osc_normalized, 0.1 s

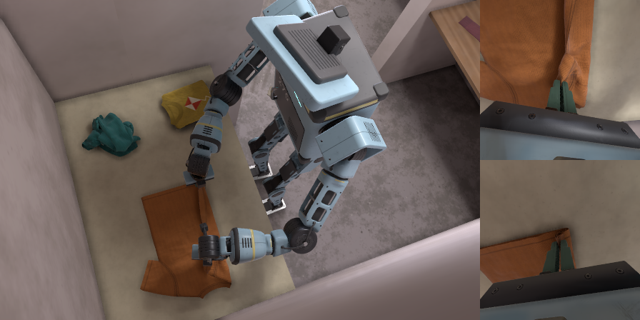R 450 92 42, 0 1 -100, -100 2 0, 5. L 508 384 76, -1 0 -100, -94 35 1, 3. Base. Camera 630 583 1670, -21 -31 -93, -94 33 11

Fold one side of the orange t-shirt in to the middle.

[0.006, -0.002, -0.001, 0.000, 0.000, 0.000, 0.87, 0.000, 0.000, 0.000, 0.000, 0.000, 0.000, 0.98, 0.000, 0.000, 0.000]
